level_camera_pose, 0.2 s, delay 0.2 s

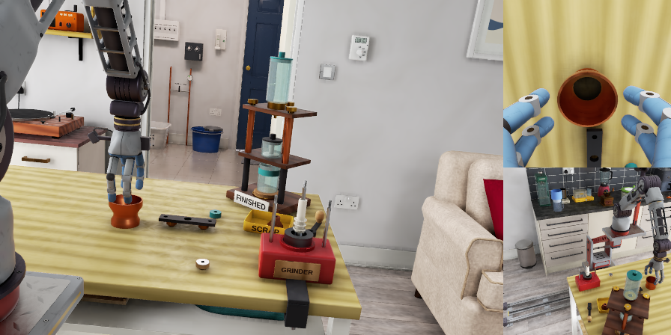R -267 368 1038, 1 100 1, 2 -1 100, 82, tips 18 -49 147, 18 49 147, -18 49 147, -18 -48 147. Base. Camera 454, 3 26 96, 100 -10 0
R433592510501600501502499600082t500500500i500500500m500500500r500500500 B500500500

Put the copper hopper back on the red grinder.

R433595510501600501502499600082
